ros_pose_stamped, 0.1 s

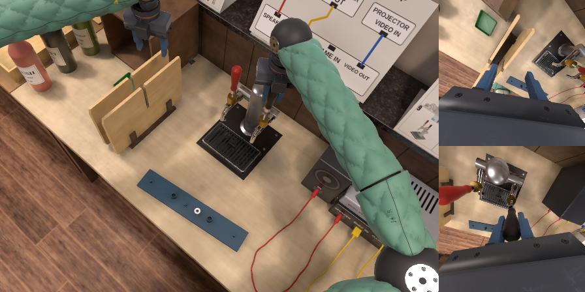R 833 -308 322, 0 0 -100, 16 -99 0, 26. L 874 39 341, 0 0 -100, -1 -100 0, 60. Base. Camera 269 -274 1073, 45 7 -89, 27 -96 6
right_pose: {position: {x: 0.8328, y: -0.3081, z: 0.3222}, orientation: {x: 0.997, y: 0.083, z: -0.002, w: 0.000}}
right_gripper: {position: 0.0265}
left_pose: {position: {x: 0.8737, y: 0.0394, z: 0.3408}, orientation: {x: -1.000, y: 0.003, z: 0.002, w: 0.002}}
left_gripper: {position: 0.0596}
base: {forward: 0.0000, left: 0.0000, turn_left: 0.000}

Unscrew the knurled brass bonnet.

right_pose: {position: {x: 0.8025, y: -0.3097, z: 0.3459}, orientation: {x: 0.997, y: 0.083, z: -0.001, w: 0.001}}
right_gripper: {position: 0.0004}
left_pose: {position: {x: 0.8638, y: 0.0033, z: 0.3345}, orientation: {x: -0.999, y: 0.034, z: 0.002, w: 0.002}}
left_gripper: {position: 0.0444}
base: {forward: 0.0000, left: 0.0001, turn_left: 0.000}
